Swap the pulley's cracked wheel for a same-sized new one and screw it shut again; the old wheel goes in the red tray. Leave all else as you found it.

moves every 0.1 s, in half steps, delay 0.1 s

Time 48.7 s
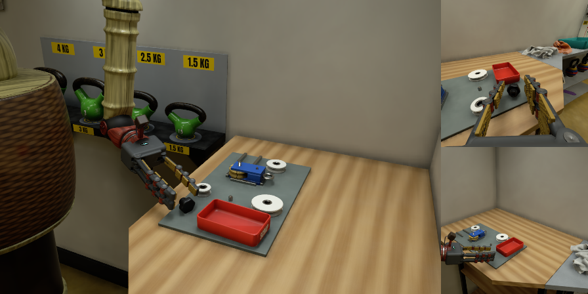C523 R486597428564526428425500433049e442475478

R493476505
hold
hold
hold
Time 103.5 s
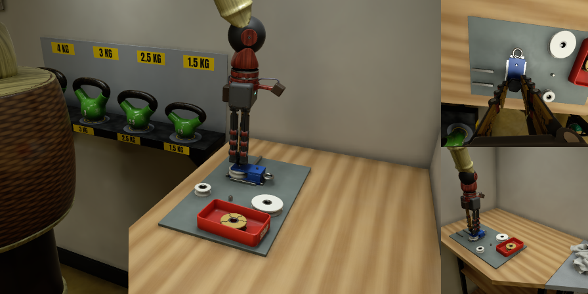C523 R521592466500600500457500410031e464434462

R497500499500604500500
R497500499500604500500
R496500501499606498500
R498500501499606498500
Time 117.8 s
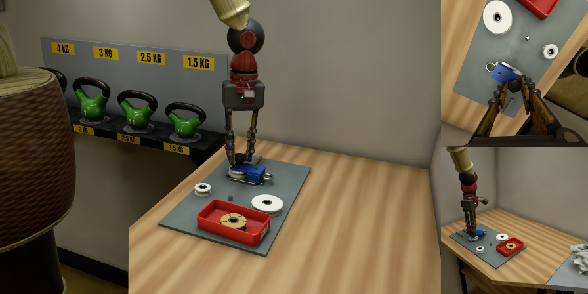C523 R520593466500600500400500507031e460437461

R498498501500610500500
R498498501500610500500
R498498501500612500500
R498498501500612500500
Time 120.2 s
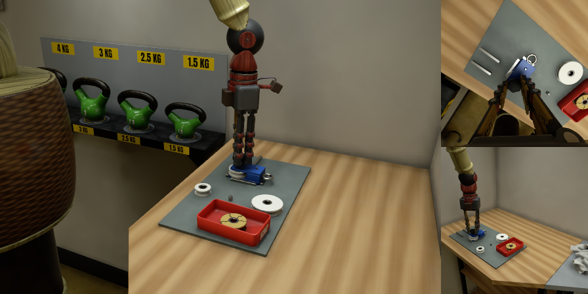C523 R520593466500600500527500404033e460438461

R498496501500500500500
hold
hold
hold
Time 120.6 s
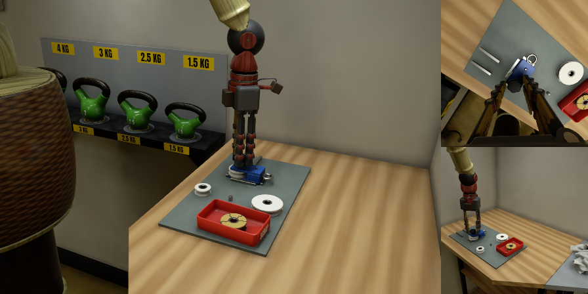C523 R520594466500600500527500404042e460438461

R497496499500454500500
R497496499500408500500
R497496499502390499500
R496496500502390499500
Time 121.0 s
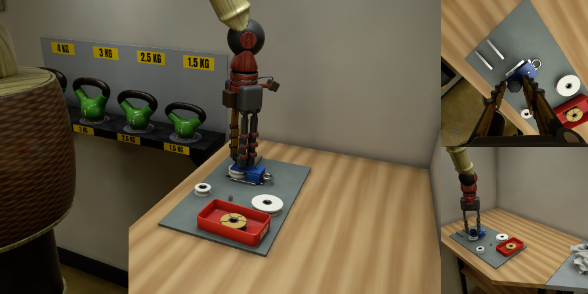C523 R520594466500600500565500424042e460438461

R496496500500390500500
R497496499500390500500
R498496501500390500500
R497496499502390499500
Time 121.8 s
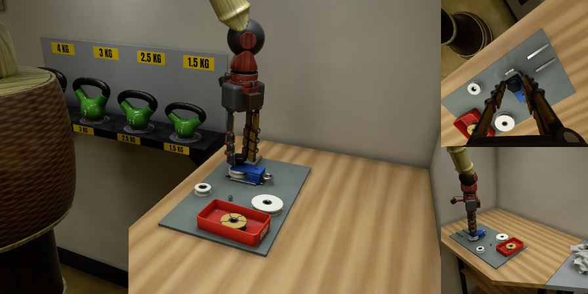C523 R520593466500600500569500573042e460438461

R497496499502390499500
R497496499499390498500
R497496499499390498500
R496496501500390500500
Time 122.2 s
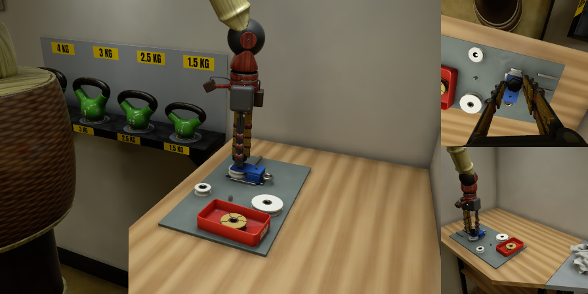C523 R520593466500600500493500600042e460438461

R496496500500390500500
R497498499500390500500
R497498499500390500500
R497496499502390499500
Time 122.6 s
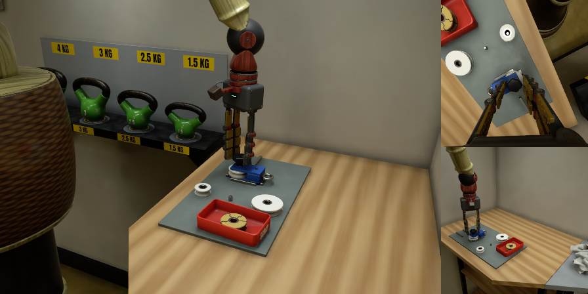C523 R520593466500600500422500562042e460438461

R498496501502390499500
R497496499500390500500
R496496500500388500500
R498496501502390499500
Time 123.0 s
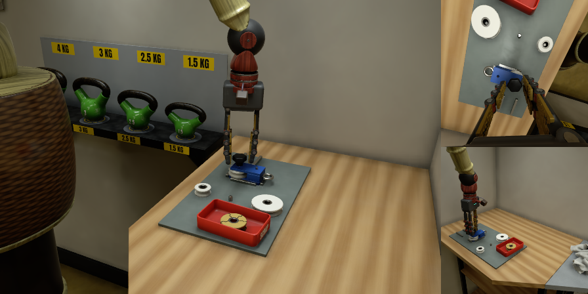C523 R520593466500600500401500484042e460438461

R498496501502390499500
R497498499499390498500
R497496499499390498500
R496496500500396500460
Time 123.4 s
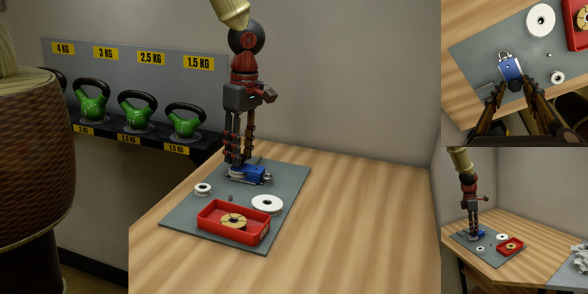C523 R520594466500600500446500416042e459438461

R496496500500432500460
R497498499502470499460
hold
R497496499500506500500
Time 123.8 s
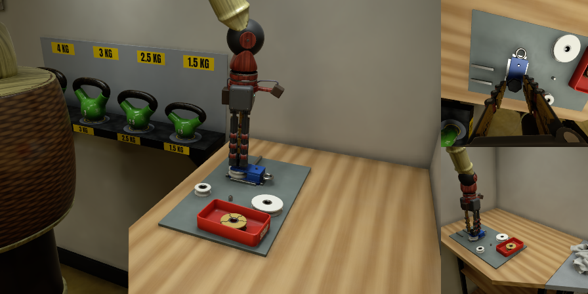C523 R520594466500600500486500401041e459438461

R498496501500546500461
R498496501500588500500
R496496500500608500500
R496496500500612500500
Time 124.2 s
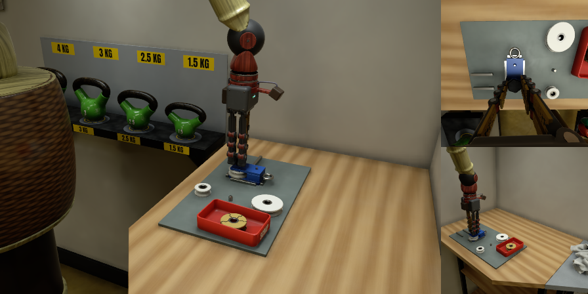C523 R520594466500600500445500417032e459438461

R496496501498612501500
R496496501498610501500
R496496501500610500500
R497496499502612499500
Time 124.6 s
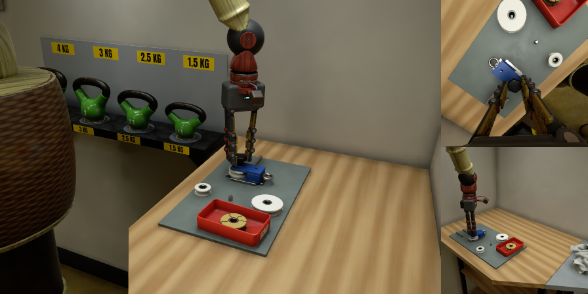C523 R520594466500600499401500485031e459438462

R497496499500612500500
R498496501501610502500
R498496501500610500500
R498496501500612500500
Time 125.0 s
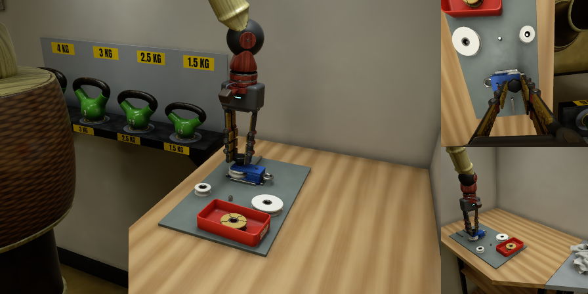C523 R520594466500600500423500564031e459438462

R498496501500612500500
R498496501502610499500
R498496501502610499500
R498496501502612499500
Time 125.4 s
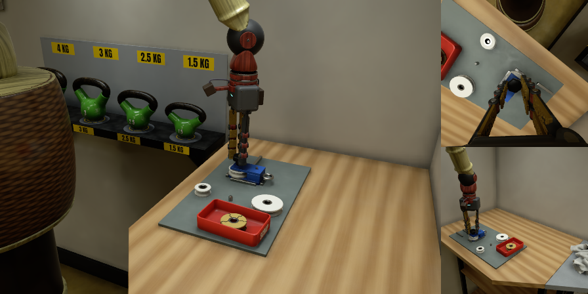C523 R520594466500600500495500600031e459438461

R498496501500612500500
R498496501500612500500
R498496501500610500500
R497498499502610499500
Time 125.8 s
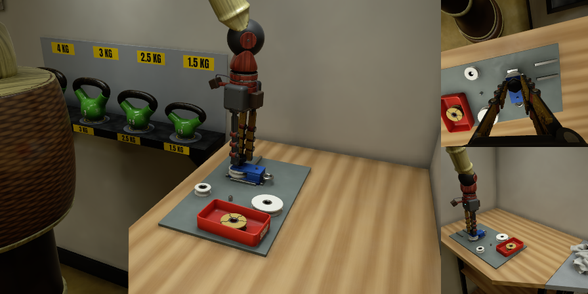C523 R520594466500600499571501570031e459439462

R497498499502612499500
R497496499500612500500
R498496501500610500500
R497496499500610500500
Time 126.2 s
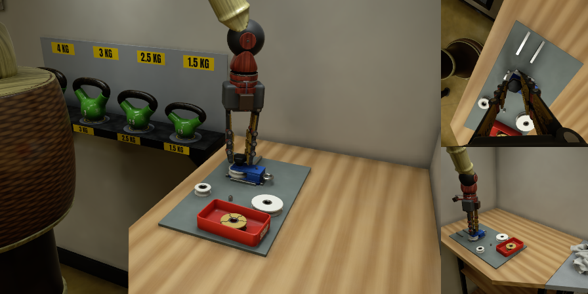C523 R520594466500600500600500494031e459439461

R497496499500612500500
R497496499500612500511
R497496499497610499500
R497496499498602501500
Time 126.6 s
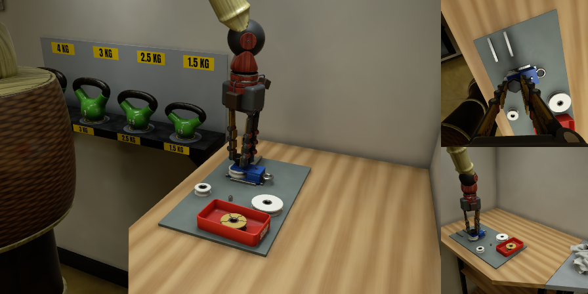C523 R520594466500600500562500422031e459439461

R498496501500564500500
R496498500500524500500
R496498500
Re522490502
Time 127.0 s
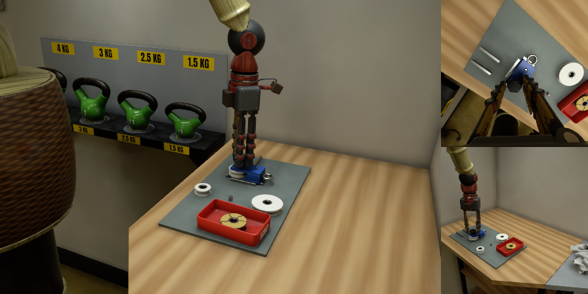C523 R520594466500600500527500404042e459439461

hold
Re518492501
hold
hold
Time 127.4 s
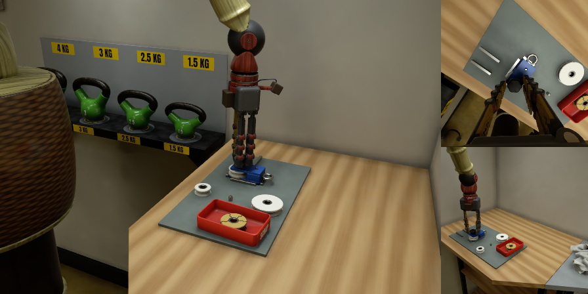C523 R520594466500600500528500404042e460438461

R496496500502454499500
R496496500502408499500
R497496499500392500500
R498496501500390500500
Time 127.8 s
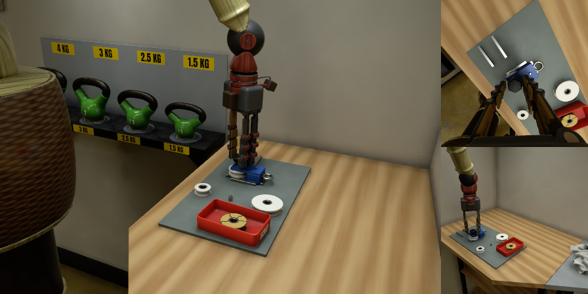C523 R520594466500600500573500432042e460438461

R498496501502390499500
R497496499502390499500
R497496499502390499500
R497496499502390499500
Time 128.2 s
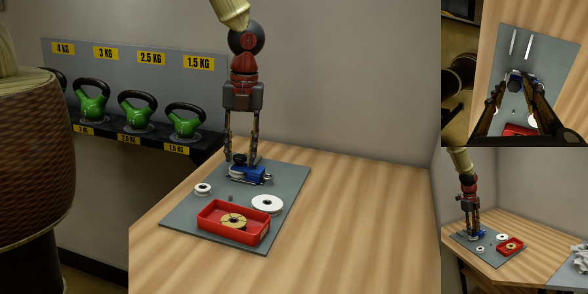C523 R520594466500600500600500508042e460438461

R497496499500390500500
R497496499500390500500
R496498500502392499500
R497498499502392499500
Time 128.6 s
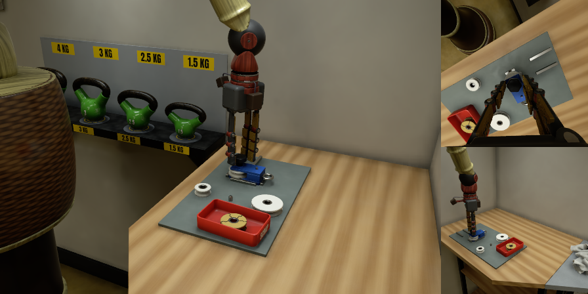C523 R520594466500600500562500579042e460438461

R497496499500390500500
R497496499500390500500
R496496501502390499500
R498496501502390499500
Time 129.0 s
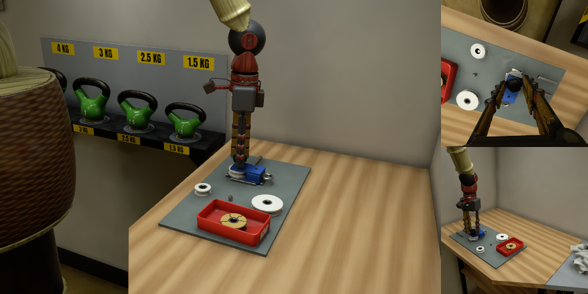C523 R520594466499600500483500599042e460439461

R497496499500390500500
R497496499500398500500
R496496500502436499500
hold
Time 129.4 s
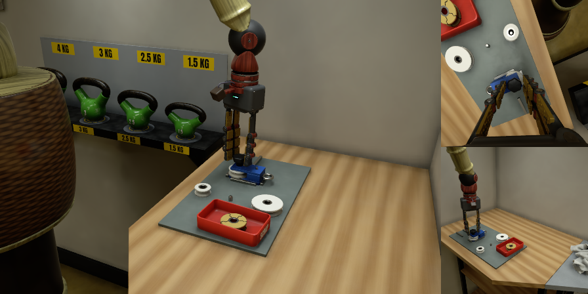C523 R520594466499600500425499566042e460439461

hold
R498496501499500498460
R498496501499500498460
R497496499500500500460
